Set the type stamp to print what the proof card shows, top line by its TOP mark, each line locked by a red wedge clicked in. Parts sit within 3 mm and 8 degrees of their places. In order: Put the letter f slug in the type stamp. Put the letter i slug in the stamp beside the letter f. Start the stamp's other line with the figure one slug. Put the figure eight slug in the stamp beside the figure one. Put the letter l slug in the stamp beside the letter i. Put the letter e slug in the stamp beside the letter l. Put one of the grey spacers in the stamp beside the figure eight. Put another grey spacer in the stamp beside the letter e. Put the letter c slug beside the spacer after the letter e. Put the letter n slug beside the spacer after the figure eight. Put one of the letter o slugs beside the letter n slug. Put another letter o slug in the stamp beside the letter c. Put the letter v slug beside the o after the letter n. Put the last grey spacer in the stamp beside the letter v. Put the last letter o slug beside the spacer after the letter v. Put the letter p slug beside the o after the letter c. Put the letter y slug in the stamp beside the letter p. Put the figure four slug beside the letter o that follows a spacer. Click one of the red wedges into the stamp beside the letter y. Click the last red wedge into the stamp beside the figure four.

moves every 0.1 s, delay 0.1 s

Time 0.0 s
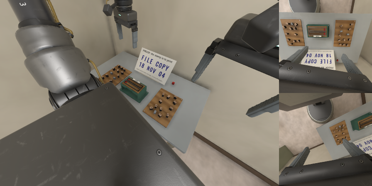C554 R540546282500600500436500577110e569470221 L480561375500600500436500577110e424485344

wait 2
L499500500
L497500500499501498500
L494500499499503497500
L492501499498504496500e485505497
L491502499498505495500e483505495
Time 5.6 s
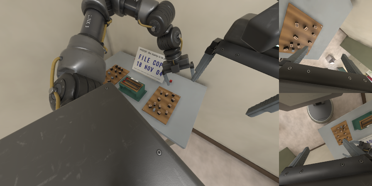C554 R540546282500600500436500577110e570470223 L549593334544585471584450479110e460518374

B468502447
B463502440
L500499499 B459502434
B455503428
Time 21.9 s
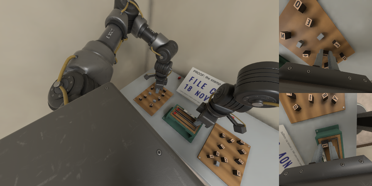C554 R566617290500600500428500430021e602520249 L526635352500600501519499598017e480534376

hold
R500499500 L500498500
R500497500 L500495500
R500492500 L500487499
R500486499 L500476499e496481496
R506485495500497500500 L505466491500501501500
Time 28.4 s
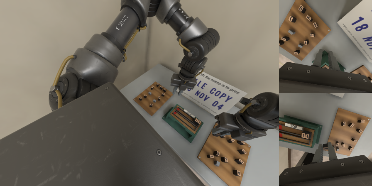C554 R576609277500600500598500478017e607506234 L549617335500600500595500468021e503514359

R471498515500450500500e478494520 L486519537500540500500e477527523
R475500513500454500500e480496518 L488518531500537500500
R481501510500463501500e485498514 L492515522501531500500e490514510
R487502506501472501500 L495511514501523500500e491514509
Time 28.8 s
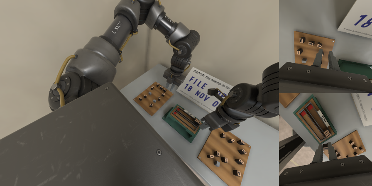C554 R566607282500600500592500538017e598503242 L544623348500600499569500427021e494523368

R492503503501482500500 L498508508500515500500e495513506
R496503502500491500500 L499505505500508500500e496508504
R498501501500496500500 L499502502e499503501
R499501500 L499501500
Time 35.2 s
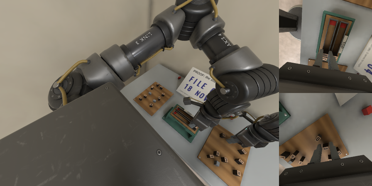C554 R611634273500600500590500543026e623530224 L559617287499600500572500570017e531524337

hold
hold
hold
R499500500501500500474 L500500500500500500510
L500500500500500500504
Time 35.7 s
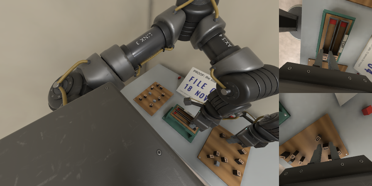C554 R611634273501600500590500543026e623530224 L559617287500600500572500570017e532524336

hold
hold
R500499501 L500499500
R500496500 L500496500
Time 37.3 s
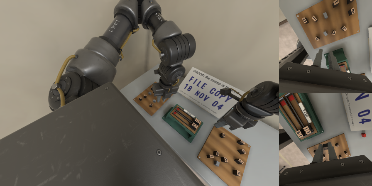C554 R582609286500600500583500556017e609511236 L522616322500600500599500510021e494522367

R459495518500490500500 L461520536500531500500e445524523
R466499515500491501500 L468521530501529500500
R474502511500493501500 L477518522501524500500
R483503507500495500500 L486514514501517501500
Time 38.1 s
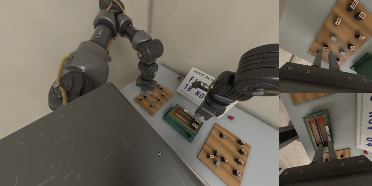C554 R562609295500600500572500569017e595510250 L504628340500600500590500456021e465535379

hold
L500500499
hold
hold
R500506500 L500504500500500500505
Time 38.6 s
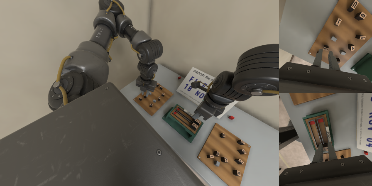C554 R562609295500600500572500569017e595511251 L504628340500600500590500456021e465535379

R500512500 L500509499
R500515500 L500512499
R500514501 L501513499
R500512500 L500511500
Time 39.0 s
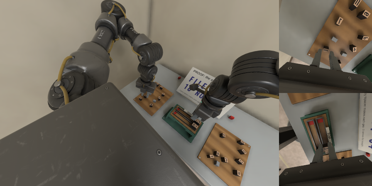C554 R562613295500600500572500569017e595513252 L504631340500600500590500456026e466537379

R500509499501500500500 L500508500
R501506498 L499504500
R502503498
R502501498
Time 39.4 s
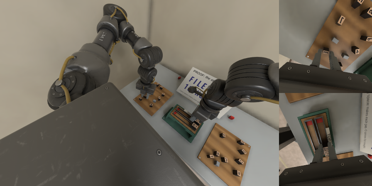C554 R562617295500600501572499569017e596516253 L504634340500600500590500456026e467540380

hold
L500500500
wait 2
R500500500500500500510 L500500499500500500474
R500500500500500500504
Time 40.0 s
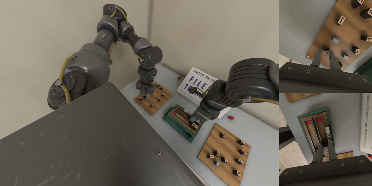C554 R562617295500600501572499569017e597516253 L504634340500600500590500456026e467540380

hold
hold
R500499500 L500498500
R500497500 L500495500
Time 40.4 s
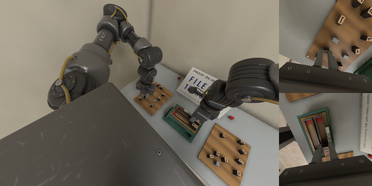C554 R562617295500600501572499569021e597516253 L504634339500600500590500456017e467540380

R500490499 L500487500
R500482499 L501476500
R504479491 L508466493500505500500e506469493
R510484477500499500500 L522460483500512500500
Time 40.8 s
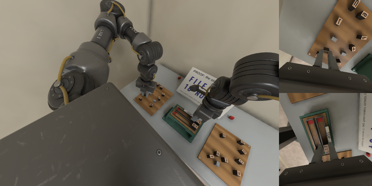C554 R562613294500600501572499569021e596514251 L504630339500600500590500456017e465537379

R515494464500498500500 L535462473500523501500
R518504459500497501500 L544468467500533501500
R519512459499496501500e523502475 L548475464500542500500
R517516461499496500500 L549481463500547500500
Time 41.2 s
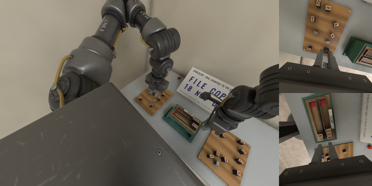C554 R568611281500600501570500572021e603510242 L518614329499600500569501427017e480523373

R516517462500495499500 L548484463499549500500e554484469
R515519461500495500500 L549487462499550500500e551487467
R516520461499496500500 L550490462499551499500e548490464
R516521463499496500500 L550494462500550499500
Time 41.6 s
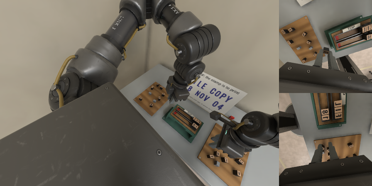C554 R575618265500600501565499576021e613514233 L538607314499600500507500400017e502516361

R514520468500496500500 L545498466500548499500
R511518473500496500500 L537502472499545500500
R508514480500497500500 L528504479499538500500
R506510487500497500500 L519505486500527499500
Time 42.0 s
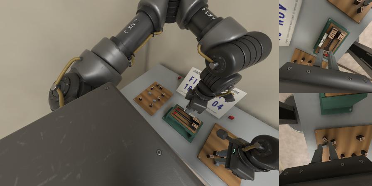C554 R580626253500600501561500579021e620520225 L555607301499600500445499416017e519515347

R503507492 L512505491500517499500
R502504495 L506504495500509499500
R501502498 L503503498500504500500
hold
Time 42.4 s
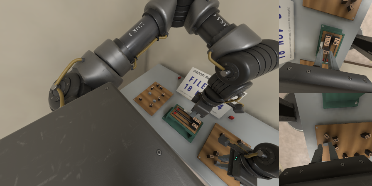C554 R581628250500600501559500581021e623524221 L559609297500600500429500430017e524516342

R500500500
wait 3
R500504499499500500505 L500505500
R500509499 L499511501499500499500
R500513500 L499514501
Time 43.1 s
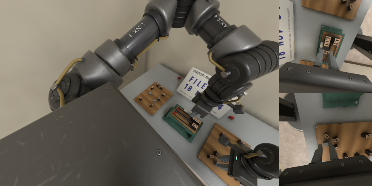C554 R581629250500600500559500581021e623524221 L560610297500600500428500431017e525517342

R499513500500501500500 L500513501
R499512500 L500512500
R500509499e498505505 L500510499
Re498501503 L500506499
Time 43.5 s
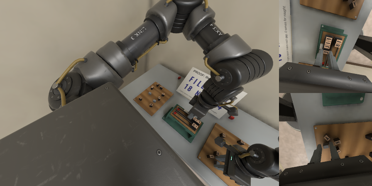C554 R581634249500600500560500580026e624529223 L559615297500600499428500431017e526521343

R500501500 L501503499
L501501499
hold
hold
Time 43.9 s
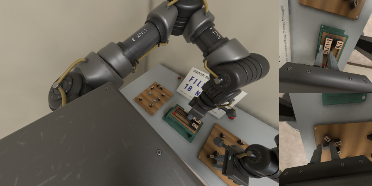C554 R581635249500600500560500580026e624530224 L560617297500600500428500431017e527522342

hold
R500500500500500500474 L500500500500500500510
L500500500500500500504
hold
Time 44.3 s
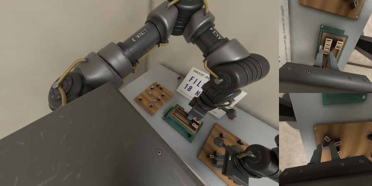C554 R581635249500600500560500580026e624530224 L560617297500600500428500431017e527522342

hold
R500499500 L500499500
R500497500 L500496500
R500493500 L499492501e497490498
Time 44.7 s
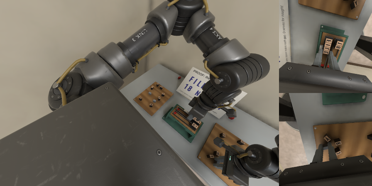C554 R581635249500600500560500580017e624530224 L560617297500600500428500431021e527522342

R500483500 L495484505
R498473502 L488478512500499500500
R493462509 L474484528500492500500
R487457518500501499500 L461495544500482500500
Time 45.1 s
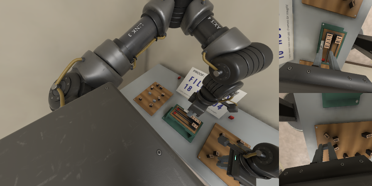C554 R581629250500600500560500580017e622524222 L558611299500600500428500430021e522517344

R481460530499503499500 L454505553500470500500
R475468539499504500500e471470525 L453510554500461500500
R472476544500505501500e469479532 L453515552500454501500e445513539
R471482545500505500500e469486534 L454518550500450501500e444515536
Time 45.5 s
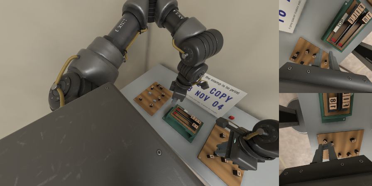C554 R573612262500600499563500578017e614510227 L539612321501600500466500406021e504519360

R471488545500505500500e470494536 L456520548500449501500e443519531
R471493544501505500500e470499535 L459522546500450501500e444522526
R475497540501505500500e474502530 L465523540500452501500e452521520
R480501532500505500500e479504525 L473521531500458500500e463518513
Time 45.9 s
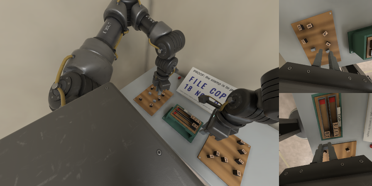C554 R562608280501600500568500573017e601506241 L522621340500600499534499406021e481526374

R486504522e485506519 L481517521501467500500e474515508
R491505514501502501500e490505512 L488512513501477500500
R495504508e495504507 L493508507501487501500
R498502504501501500500 L497505504500494500500
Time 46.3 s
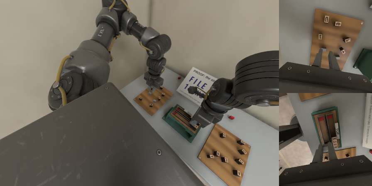C554 R556609289500600500572500570017e594508250 L515627348500600500570499429021e469533378

R499501502 L499503502500498500500
hold
hold
hold
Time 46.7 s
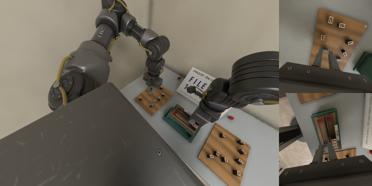C554 R556610290500600500572500569017e594509251 L514629349500600500572500431021e468534378

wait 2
R500506500 L500504500500501500505
R500512500 L500509500
R501515500 L500513499
R501514500 L500513500501500500500
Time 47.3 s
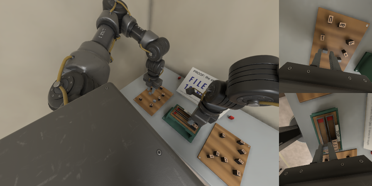C554 R556613290500600500572500569017e594511252 L514631349500600500572500430026e469535379

R500512500 L500511500
R500510499 L500509500
R501506498
R502503497
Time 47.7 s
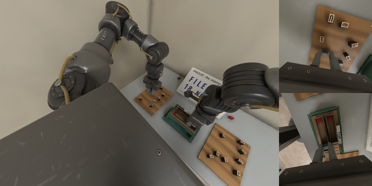C554 R556617290500600500572500569017e594515254 L514635349500600501572500430026e470538379

L500500499
hold
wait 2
R500500500500500500510 L500500500500500500474
R500500500500500500504
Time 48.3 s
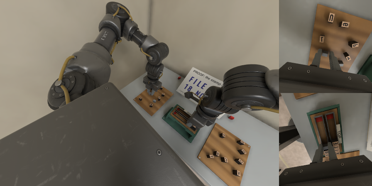C554 R557618289500600500572500569017e595515253 L514635349500600500572500430026e470539379

hold
hold
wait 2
R500499500 L500498500
R500496500 L500495500
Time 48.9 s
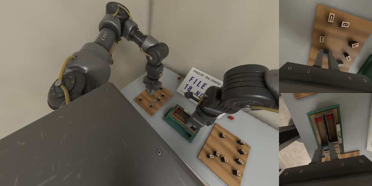C554 R557618289500600500572500569021e595515253 L514635349500600500572500430017e470539379

R501489499 L500487500
R503480497 L500477499
R513479490500504500500 L506467493500497500500
R529488479500511500500 L516461481500491500500
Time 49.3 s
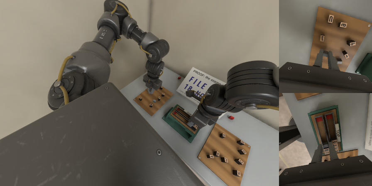C554 R557615289500600500572500569021e595512251 L514632348500600500572500430017e469536378

R542500470500520500500 L527462470500482501500e534467485
R548508466500530501500 L534468462500473501500e545468480
R547512466500538501500 L538476458500466501500e551474477
R545513468500542500500e532510462 L537481456499462500500e551480475
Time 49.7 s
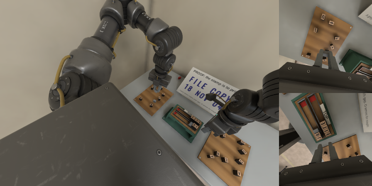C554 R569611280500600500584500554021e607511238 L522617340500600501582500443017e480523373

R543515469499544499500e529511463 L538484456499460499500
R543516469499545500500e527514461 L538486455500459499500
R543517469500545500500 L539490456500460500500
R543518469500545499500 L539493456500460500500
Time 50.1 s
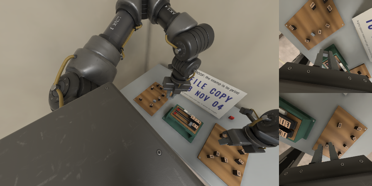C554 R587617267500600500600500498021e620517223 L537610323500600500600500492017e501516362

R539518472500543499500 L536497460499461500500
R532516478500539500500 L529501467499464499500
R523513484500533500500 L521504475500470499500
R515509489499524499500e505507488 L514505483500478499500
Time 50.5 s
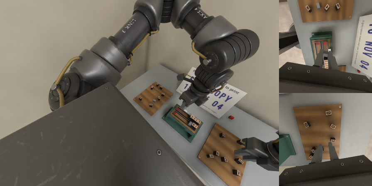C554 R603624256500600500581500441021e627524208 L551607306499600500589500545017e517516350

R509507493499515499500e502502495 L509505489500486500500
R505504497500508500500 L505503495500493500500
R503502499 L503502497500497500500
R502501499500501500500
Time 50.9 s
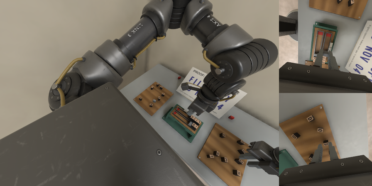C554 R609628251500600500559500419021e629526203 L557609299499600501573500569017e523518345

hold
hold
hold
hold
R499503500500500500505 L499506501
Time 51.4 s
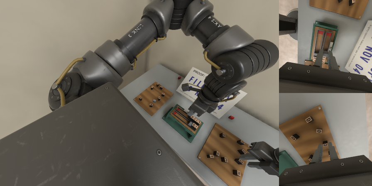C554 R610628251500600500558500418021e629527203 L558610299500600500572500569017e523519344

R499508501 L499512501499499499500
R499511501 L499516501
R499511501 L500514501
R499510500 L500512500
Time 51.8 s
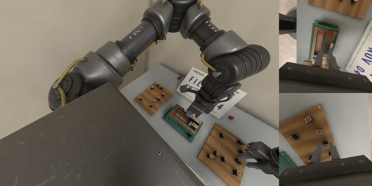C554 R609631251500600500558500418026e630528204 L557613299501600500572500570017e523522346

R500508500 L500509499
R500504500 L501506499
R500502500 L502503498e503499496
hold
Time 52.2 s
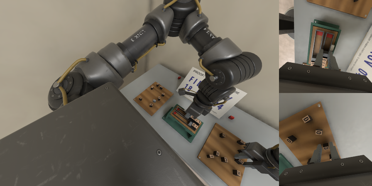C554 R609634252500600500558500418026e630531205 L557617299501600500572500570017e525525346

hold
hold
L500500500
hold
hold
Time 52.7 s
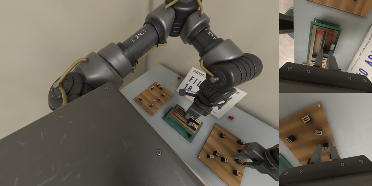C554 R609634251500600500558500418026e630531205 L558618299501600500572500570017e525524345

R500500500501500500474 L500500500500500500510
L500500500500500500504
hold
hold
R500498500 L499499500
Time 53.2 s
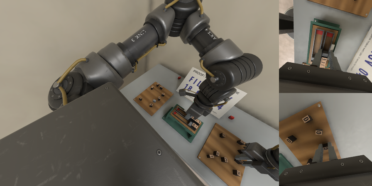C554 R609634252500600501558501418017e630531205 L558618299501600500572500570027e525524345

R500495500 L499497500
R499486500 L500490500
R499474500 L500481500
R491464507499496500500 L492477505500502500500
